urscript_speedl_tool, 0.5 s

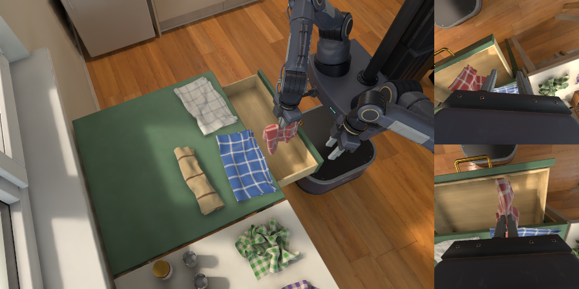R 212 965 609, 0 100 0, 38 0 -93, 4. L 357 932 478, -23 97 -11, -6 -12 -99, 43. Base. Camera 1867, -3 88 48, 100 3 0

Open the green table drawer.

speedl(in_tool([0.002, 0.062, 0.053, 0.00, 0.00, 0.00]), a=5) # right
rq_move(242) # right
speedl(in_tool([-0.013, 0.090, -0.003, 0.12, 0.07, -0.38]), a=5) # left
rq_move(149) # left
set_base([0.000, 0.000, 0.000])
